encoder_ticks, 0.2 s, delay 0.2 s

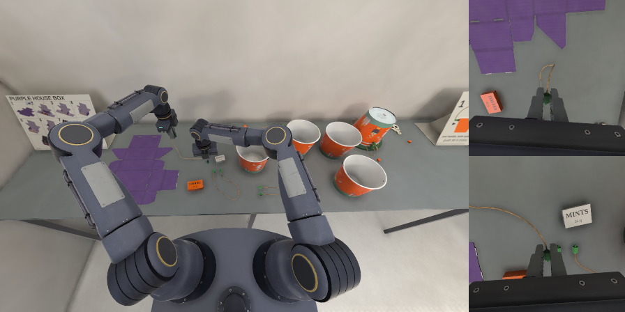R joints -13 87 49 57 -72 76 -122, 524 136 69, 1 0 -100, 12 -99 0, 10. L joints 28 56 44 63 -57 79 -80, 604 301 171, 0 0 -100, 99 -13 0, 10. Torso joints 573. Base. Head 0 54. Camera 47 2 777, 58 0 -81, 0 -100 0
1904,3035,2604,2702,1224,2915,656,10,2366,2687,2552,2767,1394,2946,1136,10,573,0,0,2048,2047,2667

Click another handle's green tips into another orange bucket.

1954,2964,2584,2827,1250,2890,901,0,2334,2695,2550,2787,1390,2940,1134,0,573,0,0,2048,2048,2667
